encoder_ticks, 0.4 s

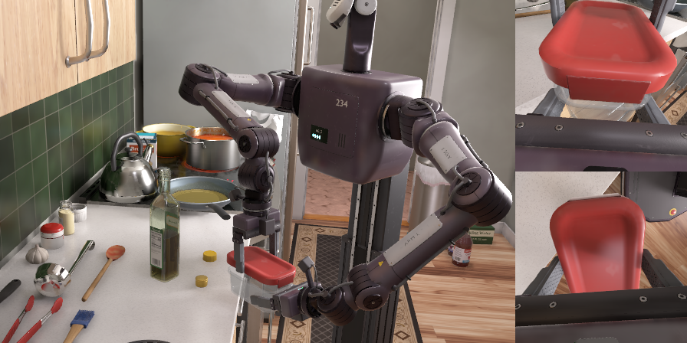R joints 99 9 -109 99 -66 6 -91, 410 46 106, 0 9 -100, -100 -2 0, 97. L joints 68 58 -120 95 6 42 48, 409 93 40, 2 -95 -30, -100 -2 0, 78. Torso joints 850. Camera 1264 963 718, -65 -70 -30, -75 66 5
3174,2145,805,3174,1300,2114,1016,97,2818,2706,680,3133,2116,2527,2594,78,850

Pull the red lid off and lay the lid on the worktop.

3175,2145,807,3175,1298,2115,1017,87,2817,2706,680,3133,2117,2528,2594,69,850
